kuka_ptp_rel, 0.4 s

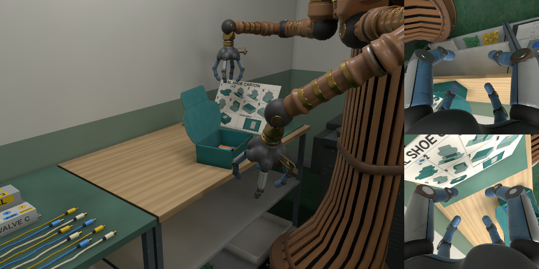R joints 80 87 -88 121 89 -93 -33, 539 -435 318, 0 1 -100, 28 96 1, 91, tips 0 -55 179, 55 0 179, 0 55 179, -55 0 179. L joints 96 98 -127 122 101 -40 -85, 422 466 131, 13 -37 -92, 11 93 -36, 109, tips 0 64 179, 64 0 179, 0 -64 179, -65 0 179. Torso joints 463. Base. Camera 516 1480 642, 9 -94 -33, -100 -9 -1

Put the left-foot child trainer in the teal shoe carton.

R: PTP_REL {A1 4.96, A2 0.85, A3 0.90, A4 -10.66, A5 0.60, A6 -0.74, A7 -23.07}
R: GRIP(91.0)
L: GRIP(109.5)
